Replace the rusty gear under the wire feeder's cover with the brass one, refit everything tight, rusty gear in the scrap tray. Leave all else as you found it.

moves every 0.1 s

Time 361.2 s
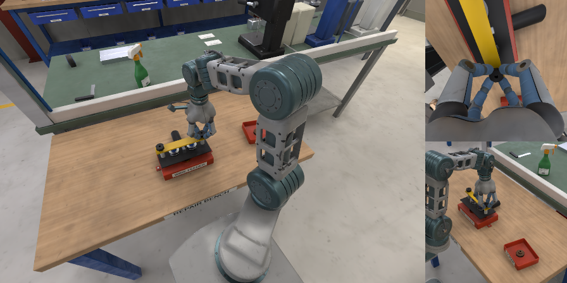C550 R490639376500600500569500572023t500479656i521500656m500521657r479500657e534551323

R499500500500560500500e501501502
R500500500500560500500
R500500500500561501500
R500500501500562500500i456500467m500457467
R500500501500562500500
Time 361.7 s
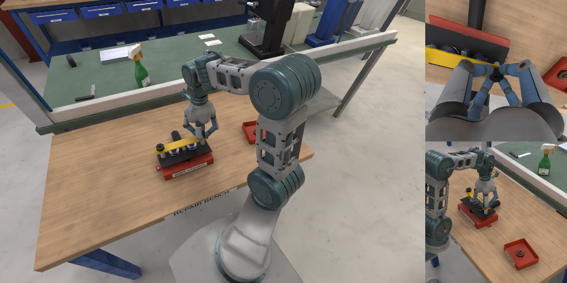C550 R490639376500600500598500482022t500480655i521500657m500521657r480500657e534551323

R500500500500559500500t500520489i467500478m500466477r534500477
R500500500500545500500t500507497i487500494m500487494r513500494
R503500500499529500500t500497501i500500499m500497499r498500501
R507500500499510501500t500492501i501500499m500498498r493500501
R505500498499492500500t500491501i504500500m500499498r494500500
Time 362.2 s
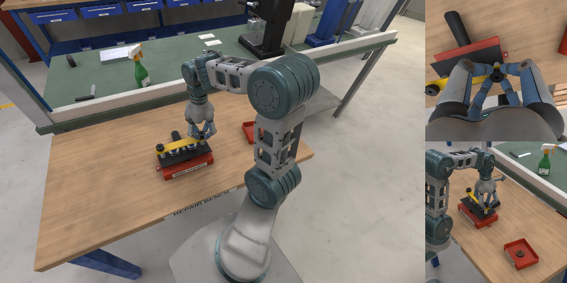C550 R490639376500600500581500441028t500479655i524500657m500526658r477500658e533551323

R502501499500472500500t500489501i508500500m500505499r490500499
R500501499500455500500t500491502i507500501r490500500
R500500499500447500500t500495501
R499500500500445500500t500499501i502500500r498500500
R500500500500445500500r501500500
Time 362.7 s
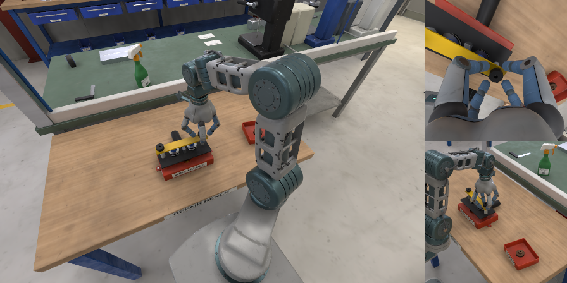C550 R491639376500600500597500525043t500469657i531500657m500531657r467500657e534551323

R500500500500445500500
R500499500500445500500
R500500500500445500500e503503501
R500500500500445500500
R500500499500445500500
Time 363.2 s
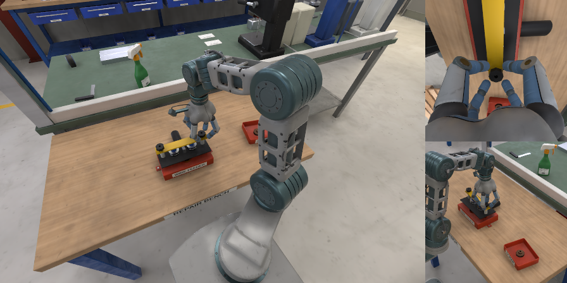C550 R490639376500600500530500596043t500469657i531500657m500531657r468500657e534552324

R499500500500445500500
R500500500500445500500
R501500500500445500500
R500500500500445499500
R500500500500445499500
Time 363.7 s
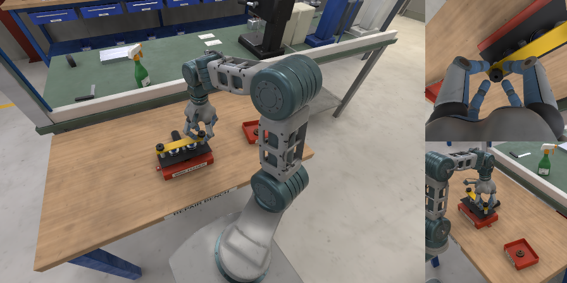C550 R491639376500600500434500575043t500469657i531500657m500531657r468500657e535552323

R500500500500445500500
R500500500500445500500
R499500500500445500500
R499500500500445500500
R500500500500445500500
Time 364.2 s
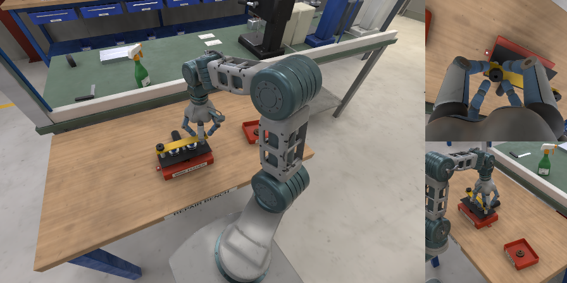C550 R491639376500600500401500484043t500469657i531500657m500531657r468500657e535552324

R500500500500445500500e502503500
R500500500500445500500
R501499500500445500500
R500500500500445500500t500504500i496500500m500496500r504500500
R500500500501445500500
